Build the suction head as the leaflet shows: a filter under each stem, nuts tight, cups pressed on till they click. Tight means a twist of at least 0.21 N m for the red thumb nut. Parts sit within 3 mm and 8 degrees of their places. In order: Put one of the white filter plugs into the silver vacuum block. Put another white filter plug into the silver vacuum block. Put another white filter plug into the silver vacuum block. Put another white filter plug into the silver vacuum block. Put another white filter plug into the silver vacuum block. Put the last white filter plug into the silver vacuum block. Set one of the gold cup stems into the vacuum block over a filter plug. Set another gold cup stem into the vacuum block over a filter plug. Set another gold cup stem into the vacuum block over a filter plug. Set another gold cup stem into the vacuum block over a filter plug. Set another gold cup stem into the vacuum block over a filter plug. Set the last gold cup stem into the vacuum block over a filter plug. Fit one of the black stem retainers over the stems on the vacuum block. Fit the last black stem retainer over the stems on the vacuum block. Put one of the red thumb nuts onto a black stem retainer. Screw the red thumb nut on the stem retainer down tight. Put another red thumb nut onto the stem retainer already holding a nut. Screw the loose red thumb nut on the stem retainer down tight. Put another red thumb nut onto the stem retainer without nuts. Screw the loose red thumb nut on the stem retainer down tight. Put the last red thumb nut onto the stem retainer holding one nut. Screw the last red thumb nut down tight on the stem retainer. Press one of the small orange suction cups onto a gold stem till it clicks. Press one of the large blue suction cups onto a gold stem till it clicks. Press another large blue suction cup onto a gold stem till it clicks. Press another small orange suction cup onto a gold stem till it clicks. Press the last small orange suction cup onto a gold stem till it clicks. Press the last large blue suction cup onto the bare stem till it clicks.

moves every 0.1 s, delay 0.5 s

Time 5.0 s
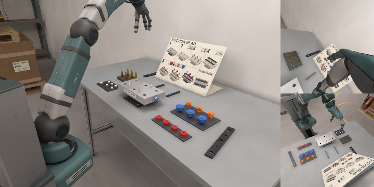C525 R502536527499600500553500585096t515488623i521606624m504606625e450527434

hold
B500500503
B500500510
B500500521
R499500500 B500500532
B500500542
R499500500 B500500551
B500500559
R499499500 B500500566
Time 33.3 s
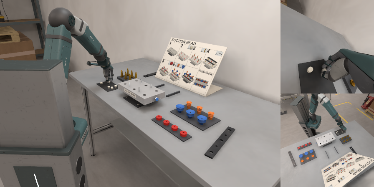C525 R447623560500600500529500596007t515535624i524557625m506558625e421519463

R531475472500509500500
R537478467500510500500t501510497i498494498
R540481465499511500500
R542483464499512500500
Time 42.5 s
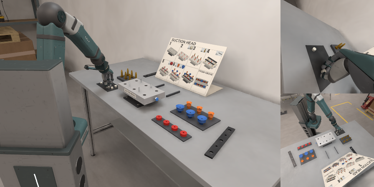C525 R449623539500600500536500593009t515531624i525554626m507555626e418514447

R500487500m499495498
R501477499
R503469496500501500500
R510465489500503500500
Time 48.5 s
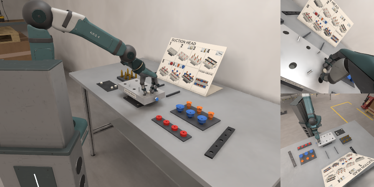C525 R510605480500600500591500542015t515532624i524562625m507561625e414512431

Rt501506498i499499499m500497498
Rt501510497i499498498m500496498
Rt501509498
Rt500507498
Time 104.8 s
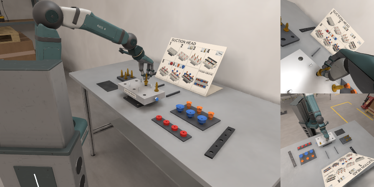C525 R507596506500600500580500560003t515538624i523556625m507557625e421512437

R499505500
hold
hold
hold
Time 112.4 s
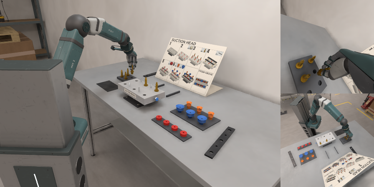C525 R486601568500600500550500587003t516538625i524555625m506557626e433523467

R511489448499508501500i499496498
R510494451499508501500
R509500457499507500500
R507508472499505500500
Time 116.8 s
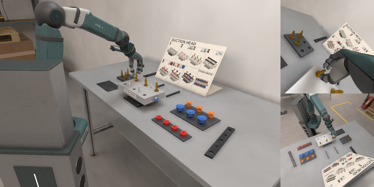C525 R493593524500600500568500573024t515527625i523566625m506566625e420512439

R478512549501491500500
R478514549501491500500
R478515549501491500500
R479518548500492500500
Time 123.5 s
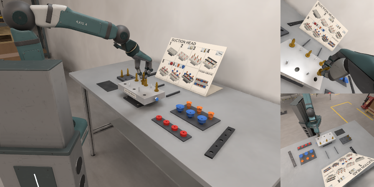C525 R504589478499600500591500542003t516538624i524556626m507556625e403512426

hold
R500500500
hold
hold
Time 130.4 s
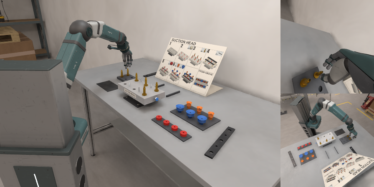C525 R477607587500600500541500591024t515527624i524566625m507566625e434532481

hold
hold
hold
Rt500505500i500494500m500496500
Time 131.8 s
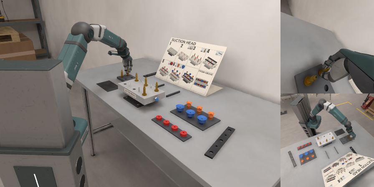C525 R477615587500600500541500591008t515535624i524556626m507559625e435534482

Rt501511496i499496498m500496498
Ri499495498
R500494500t500508498m500495498
R500486500
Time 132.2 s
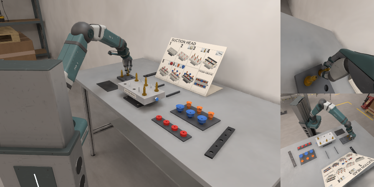C525 R477615587500600500541500591006t515535625i524553626m506557625e435534482

R500477499
R501472498
R502469489500501500500t500505498i499497499m499496498
R504465475500503500500
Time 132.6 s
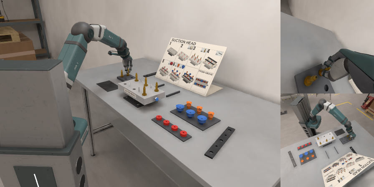C525 R477615587500600500541500591003t515538624i524554625m506558625e435534482

R506466461500504500500
R507471453500505500500t500506498
R508478449499505500500t501507498
R509482446499506500500t501508498m500496499
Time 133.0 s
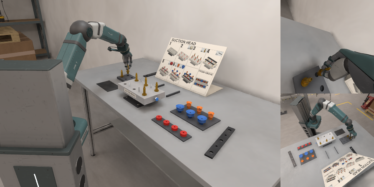C525 R478605586500600500541500591003t515538624i524553625m507558625e434531479

R509484445499507500500t501509497i499496498m500495498
R509485444499507501500
R510487444499508500500
R510487444499508500500
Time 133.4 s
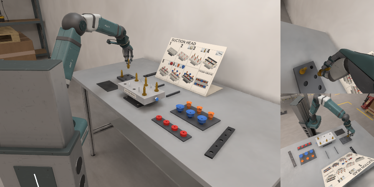C525 R480592570500600501546499589003t515537624i524553625m506557625e429520463

R510487444499509500500
R511488443499509500500
R511490443499510500500
R511492442499511500500
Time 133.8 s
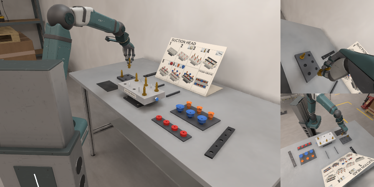C525 R483585547500600501555499584002t515538624i524553624m506557625e422514446

R511499442499511501500
R511509443499512500500
R510521452499510500500
R508533465499508500500
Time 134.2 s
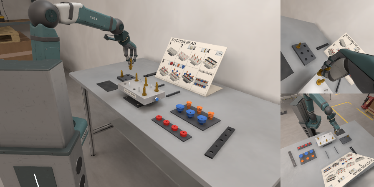C525 R486580524500600501565499576002t515538624i524553624m506557625e413512431

R506536480
R504529490499502500500
R502518496
Rt499504499i499498500m500496498
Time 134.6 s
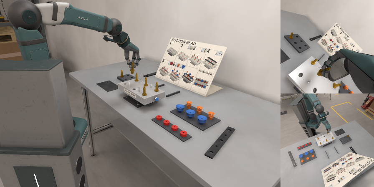C525 R489581502500600501577499564002t515538624i524553624m506557625e403512423

hold
hold
R500500500t500506498
hold
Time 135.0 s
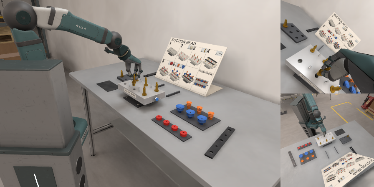C525 R491594495500600500580500560002t515538624i524553624m506557625e404512424

hold
hold
R500501501
R499502501500499500500
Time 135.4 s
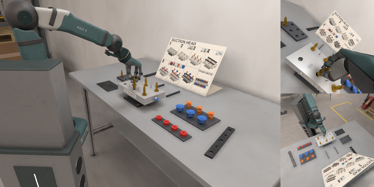C525 R491595494500600500580500560003t514537624i524553625m506557625e404512424

R499504501
R499505500
R500507500
R500508500
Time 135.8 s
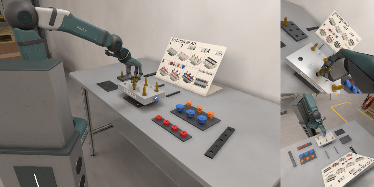C525 R491596495500600500580500560003t515537624i524553625m506557625e404512424

R499509500
R499509500
hold
hold
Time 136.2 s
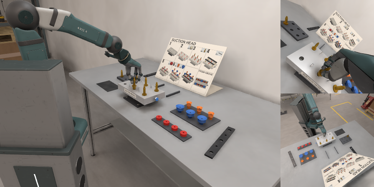C525 R491598495500600500580500561003t515537624i524553625m506557625e405512425

R500500499
hold
hold
hold
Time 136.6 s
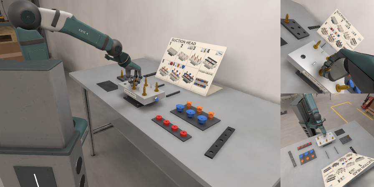C525 R491601495500600500580500561003t515537624i524553625m506557625e406512426

Rt500503499i500499499m500498499
Rt500499500i500499500m500499500
Rt500498500i500502500m500502500
Rt500496500i500505500m500504500
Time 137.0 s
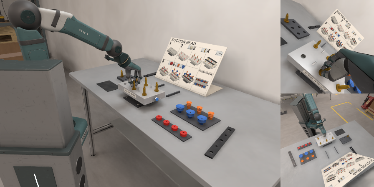C525 R491601495500600500580500561004t515536624i524553625m506558625e406512425

Rt500491500i501512500m500509500
Rt500493500i501514500m500510500
Ri500509500m500504500
Rt501499500i499503500
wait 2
R500491500
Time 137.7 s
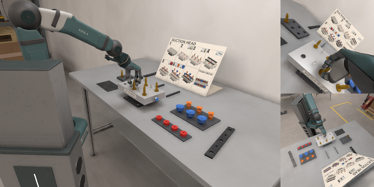C525 R491601495500600500580500561021t514529624i525563625m506566625e406512425

R500482500
R500477500
R500477502
R498480510500498500500
R495483520500495500500
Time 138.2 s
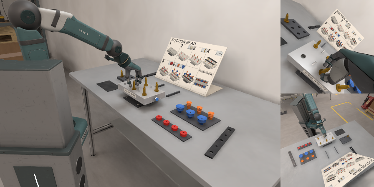C525 R491601495500600500580500561023t515528624i524566625m506566625e405512425

R491490535500491500500
R487498547500488500500
R484503554500488500500
R483505556500488501500
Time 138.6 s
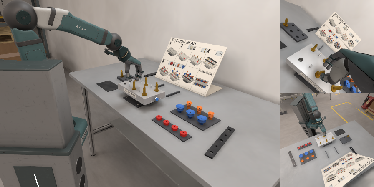C525 R490591495500600500579500561023t515528624i524566625m506566625e403512423

R483507556500489500500
R483508556501489500500
R482508555501490500500
R482508555501491500500
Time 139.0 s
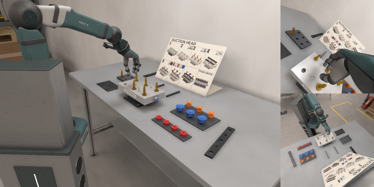C525 R487588510500600500570500571023t515528624i524566625m506566625e410512428

R482509555501491500500
R482509555501492500500
R482510555501492500500
R483511555501493500500
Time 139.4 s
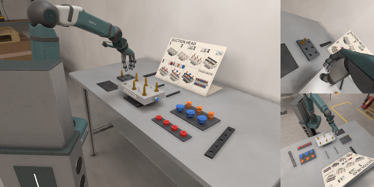C525 R481591533500600499558501582023t515528624i524566625m506566625e419513440

R484513553501493500500
R485515548501494500500
R488518535501496500500
R492519521501498500500
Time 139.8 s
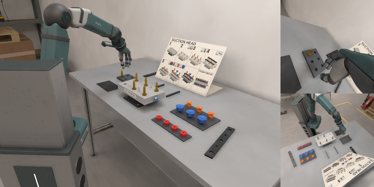C525 R474594555500600499547501588023t515528624i524566625m506566625e425517456

R496512510
R498505503
hold
hold
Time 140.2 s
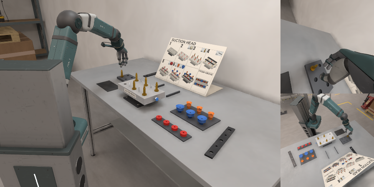C525 R469600576500600499538501592023t515528624i524566625m506566625e428524471

hold
R500507500
R500515500
R500520500
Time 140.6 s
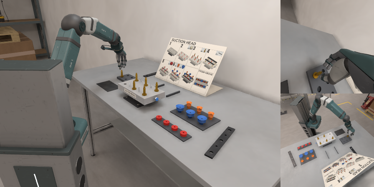C525 R467604579500600500537500593023t515528624i524566625m506566625e429525473

R500519500
R500516499
R500512500
R500507500
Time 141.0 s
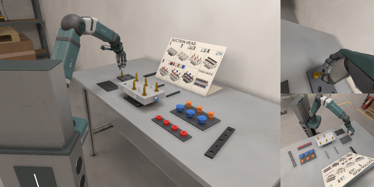C525 R467606579500600500537500593023t515528624i524566625m506566625e429526474

hold
hold
hold
Rt500504500i500496500m500496500
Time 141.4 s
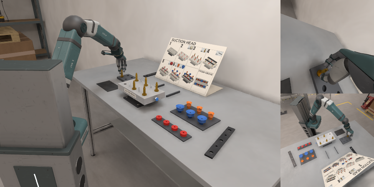C525 R467614579500600500537500593023t515528624i524566625m506566625e430527476

hold
Rt500504500i500496500m500496500
Rt500503500i500496500m500496500
Rt500503500i500496500m500496500
Rt500503500i500496500m500496500
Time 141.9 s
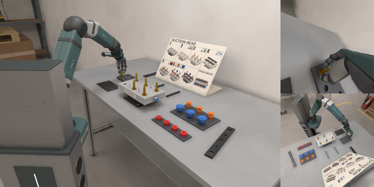C525 R467615579500600500537500593022t515529624i524566625m506565625e430527476

Rt500503500i500496500m500496500
Rt500503500i500496500m500496500
Rt499504500i500496500m500496500
Rt499499500i500495500m500501500
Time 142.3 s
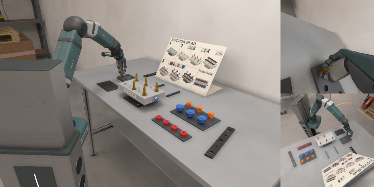C525 R467615579500600500537500593012t516533624i524560625m506560625e430527476

Rt500502500i500499500m500499500
Rt501506498i499499499m500497499
Rt501509497m500496498
Ri499498499
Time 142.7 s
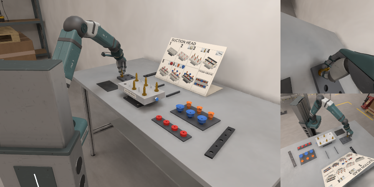C525 R467615579500600500537500593006t515535625i524556625m506556625e430527476

Ri499496499m500496498
R500495500m500495498
R500486500i499495498
R501479498
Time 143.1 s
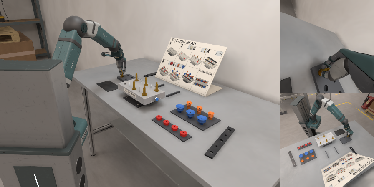C525 R467615579500600500537500593004t516537624i524556625m506556625e430527476

R501476494
R503476483500501500500
R505478467500503500500
R507480454500505500500
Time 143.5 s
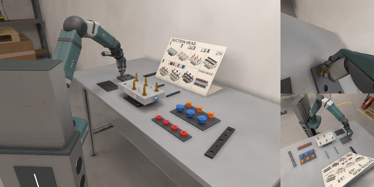C525 R467612579500600500537500593004t516537624i524555625m506556625e430527475

R508483449500506500500t501509498
R509485448499506500500t501510497m500495498
R510487447499506500500t501511497
R510488446499507500500
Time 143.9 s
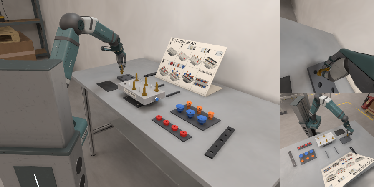C525 R468603572500600500539500592004t516536624i524555625m506555625e427522467

R510488445499508500500
R510489445499508500500m499494497
R511491445499509500500
R511494447499509500500
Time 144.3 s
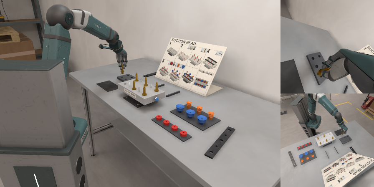C525 R472596551500600501547499588003t516537624i524555625m507556625e422515449

R510499451499509500500
R508505462499507500500
R506512478499504500500
R504513491
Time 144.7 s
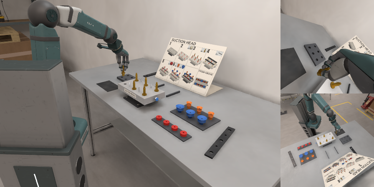C525 R475592528500600501557499582003t516537624i524555625m506555625e414512433

hold
R501501499
hold
hold
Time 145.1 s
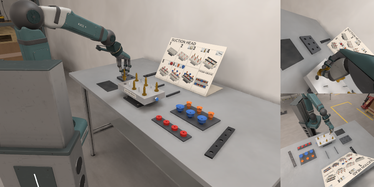C525 R477593513500600501565499576003t516537624i524555625m506555625e407512425

hold
hold
R500501500
R501502500
R501504500
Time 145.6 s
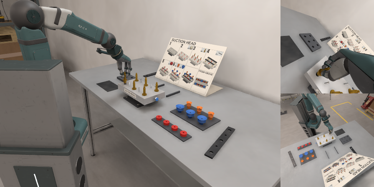C525 R478595512500600500565500576003t516537624i524555625m506555625e408512425

R500505500
R499507500
R499508500
R499509500
R499509500
hold
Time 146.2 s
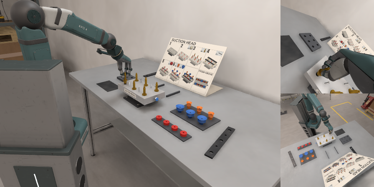C525 R478597513500600500565500576003t516537624i524555625m506555625e408512426

hold
hold
Rt500505499i500498500m500497499
Rt500499500i500499500m500499500
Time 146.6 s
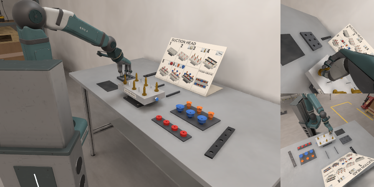C525 R478600513500600500565500576003t516537624i524555625m506555625e409512427

Rt500498500i500502500m500502500
R500501500t500496500i500504500m500504500
Rt500492500i500511500m500510500
Rt500492500m500510500
Rt500495500i500506500m500506500
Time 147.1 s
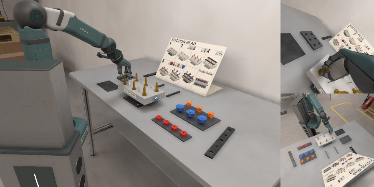C525 R478601513500600500565500576004t516537624i524556626m506556625e409512427

hold
hold
hold
hold
